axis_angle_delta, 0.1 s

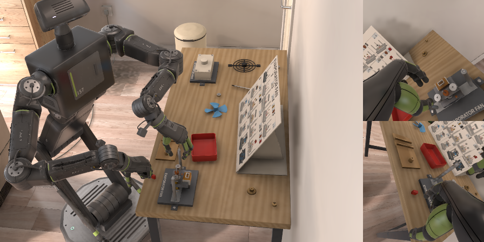R 461 -145 922, 0 0 -100, 30 96 0, 50, tips 16 3 125, 15 93 126, 6 44 74, -10 40 66, -22 40 59. L 563 -40 1018, 0 0 -100, -91 -41 0, 33, tips 15 -23 125, 24 -71 126, 6 -71 125, -10 -40 66, -21 -39 59. Base. Camera 1350 -926 2193, -49 58 -65, 80 60 -7

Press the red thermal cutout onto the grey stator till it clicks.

right position: 0.0 2.5 1.6; rotation: 0.01 0.01 1.00 7.5; gripper: 3.8; thumb: 0.0 0.9 0.0; index: 0.0 -1.1 0.0; middle: 0.0 0.0 0.0; ring: 0.0 0.0 0.0; little: 0.0 0.0 -0.1
left position: -1.2 3.5 3.8; rotation: 0.00 0.01 -1.00 7.0; gripper: 3.4; thumb: 0.0 0.1 0.0; index: 0.0 0.0 0.0; middle: 0.0 0.0 0.0; ring: 0.0 0.0 0.0; little: 0.0 0.0 0.0
base: 0.0 0.0 0.0
